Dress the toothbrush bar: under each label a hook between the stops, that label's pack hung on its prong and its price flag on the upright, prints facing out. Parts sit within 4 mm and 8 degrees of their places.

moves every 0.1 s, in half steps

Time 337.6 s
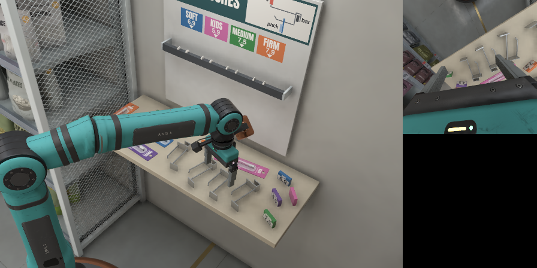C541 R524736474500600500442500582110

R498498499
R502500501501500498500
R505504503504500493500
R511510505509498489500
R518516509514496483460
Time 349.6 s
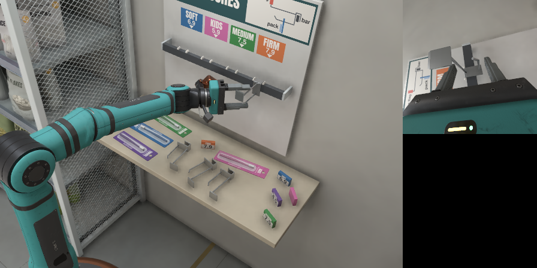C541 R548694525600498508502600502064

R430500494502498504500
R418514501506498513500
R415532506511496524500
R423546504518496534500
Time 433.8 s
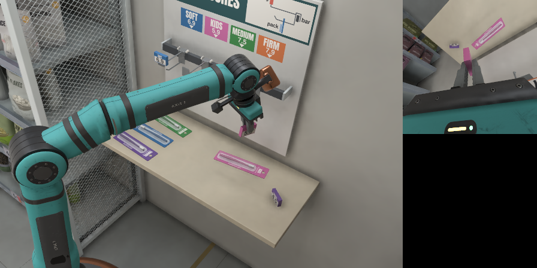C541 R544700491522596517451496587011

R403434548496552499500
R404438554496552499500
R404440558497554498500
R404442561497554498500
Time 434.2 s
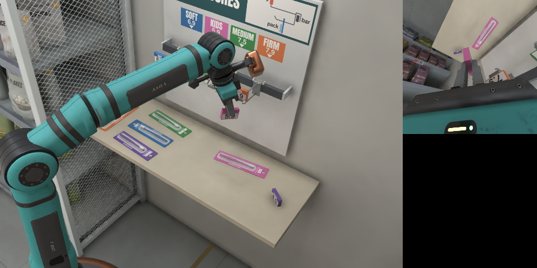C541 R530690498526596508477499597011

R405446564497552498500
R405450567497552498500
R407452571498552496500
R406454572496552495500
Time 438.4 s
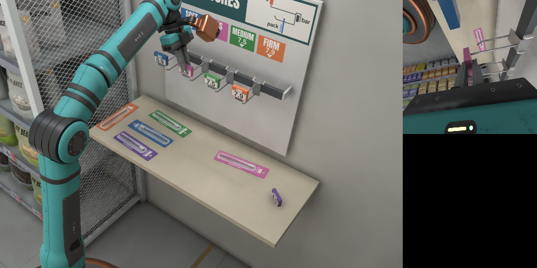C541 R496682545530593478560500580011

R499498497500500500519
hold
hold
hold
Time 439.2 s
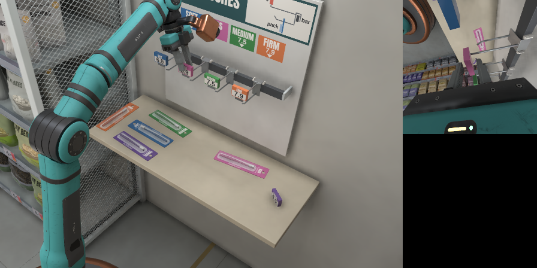C541 R496681545530593478560500580030

R495446489
R495436475504500498512
R497446440507500497500
R502468403509500497500
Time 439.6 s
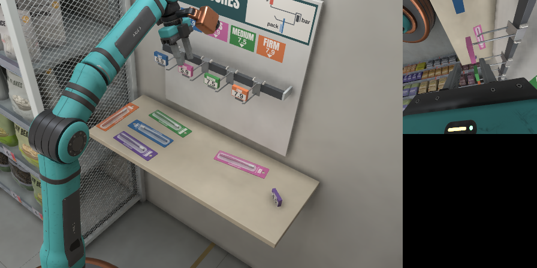C541 R495674541531593479560498580042

R510504377509500497500
R516536367509500497500
R525568375509500497500
R531588384509502497500
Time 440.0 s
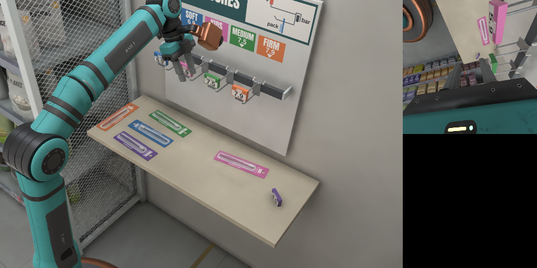C541 R499679522533593484559493580042

R537602397511502498500
R540612407509500497500
R544620419509500497500
R549624427509500497500
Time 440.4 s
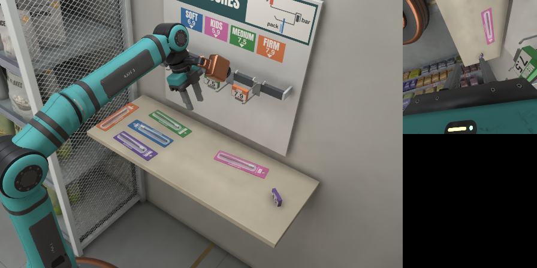C541 R504694510534593488560489579042

R554628437509500497500
R558628445507498497500
R562632454507498497500
R565632467504496498500
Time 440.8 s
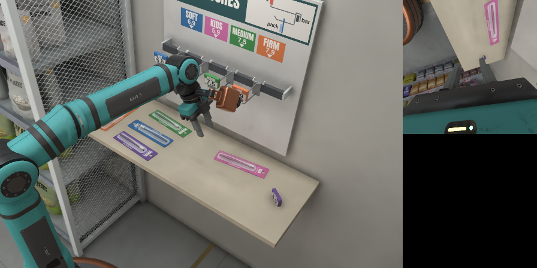C541 R515717501535594493559484579042

R570630477504496498500
R576628490504494498500
R582626504501494498500
R587622517501492498500
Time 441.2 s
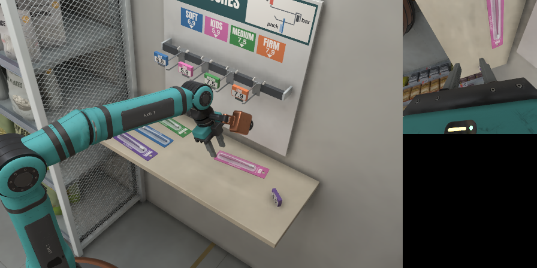C541 R526737500535593495557483581042

R589616533498492499500
R590612545498490499500
R590602560497490498500
R588592573496490499500
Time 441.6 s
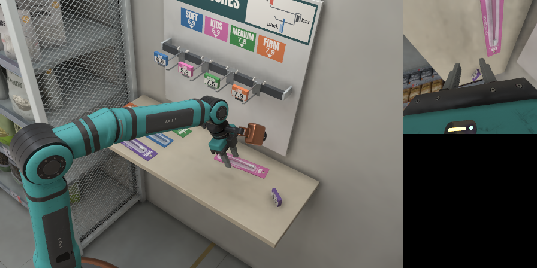C541 R540754507536593496552484584042

R581576580494490498500
R572560584494492498500
R557544576494492498500
R544530568
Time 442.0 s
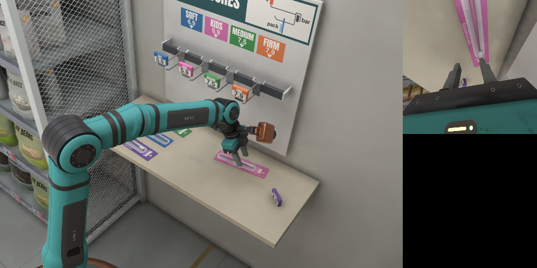C541 R551764519536593494549487586042

R531520552497496498500
R521512538498496499500
R512506522
hold
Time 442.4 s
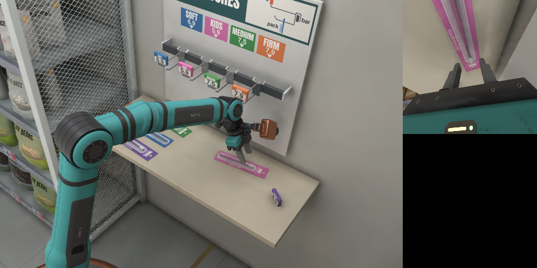C541 R555766525537593493547488587042

hold
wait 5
R497496501
hold
hold
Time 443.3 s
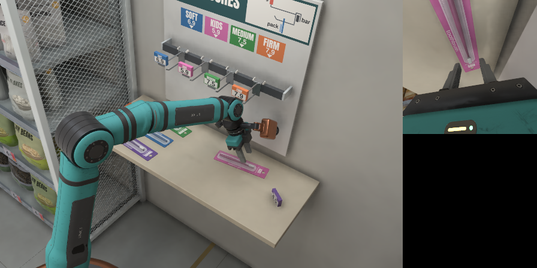C541 R555766526537593494547488588042

R501510498
R501524498
R505538496
R507544497
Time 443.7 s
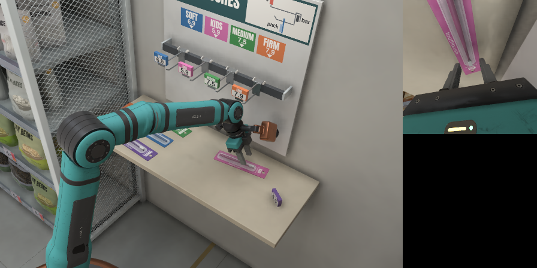C541 R555770526537593494547488588042

R508540496
R507532497
R504520498
hold
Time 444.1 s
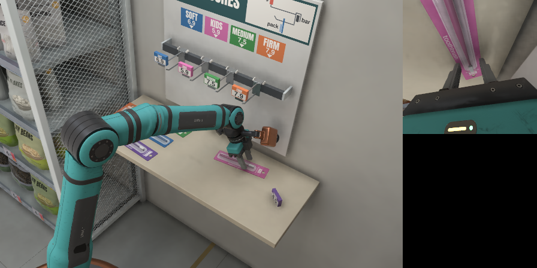C541 R556775526537593494547488588042

hold
R498498499500500500481
hold
hold
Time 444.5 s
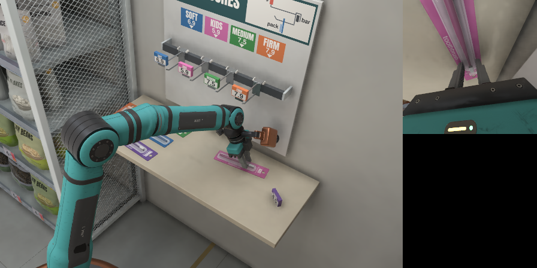C541 R556775526537593494547488588026

hold
hold
R498498499500500500496
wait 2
R500482500
R499466497
R494446494502498497500
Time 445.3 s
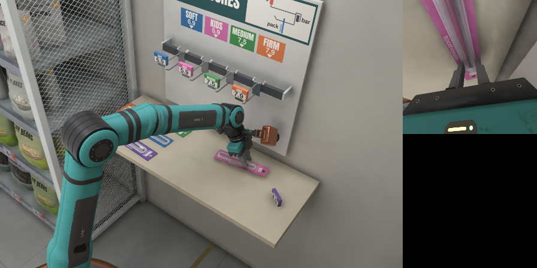C541 R556773526537593493547488588025

R486436486504494493500
R472438474512486486500
R459442463517478478500
R451450458523470472500
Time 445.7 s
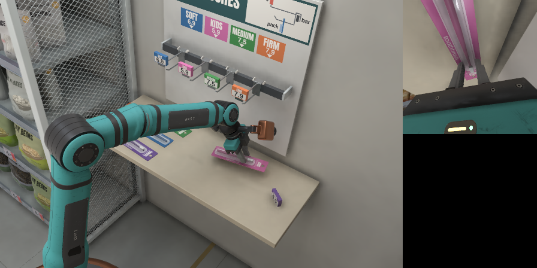C541 R553764522543590502539480590025

R446454459524468468500
R442458464524466468500
R442460471522466467500
R441460477522466464500
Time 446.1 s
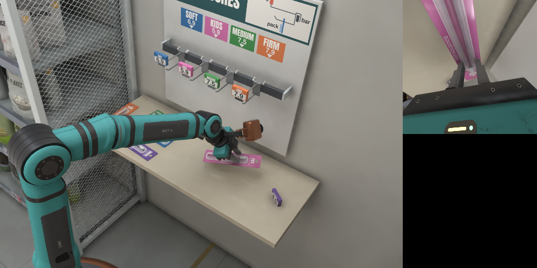C541 R544758517556580521518463591025

R442458483520466463500
R440456489518468462500
R440456496518468462500
R440456503517468461500
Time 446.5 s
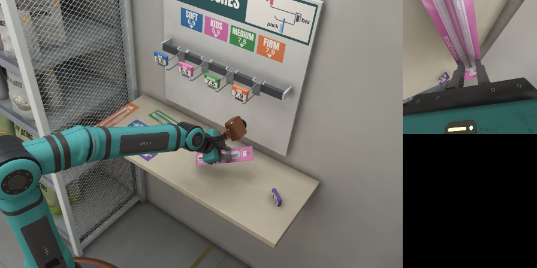C541 R536752515565565539494453588025

R442454507517470461500
R442452512516470458500
R442450514514472457500
R440450518513472456500
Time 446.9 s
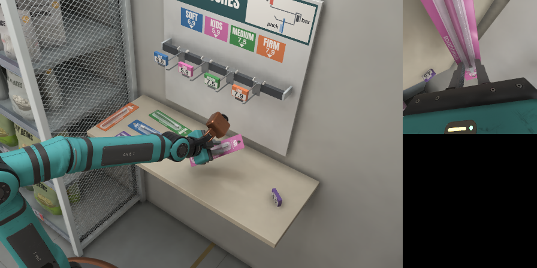C541 R527745517570546555469450581025

R439450519514474454500
R438452521514476454500
R437452523514478454500
R438450524512480453500
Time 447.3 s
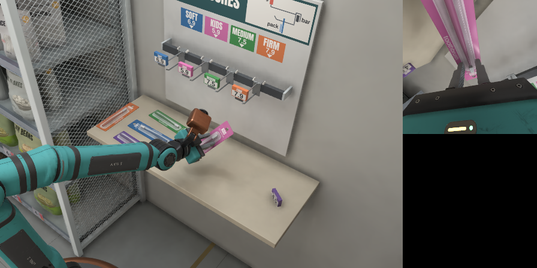C541 R518738520571525566448455572025

R436450524512480453500
R435452526512482450500
R433452528512482450500
R432452529512484450500
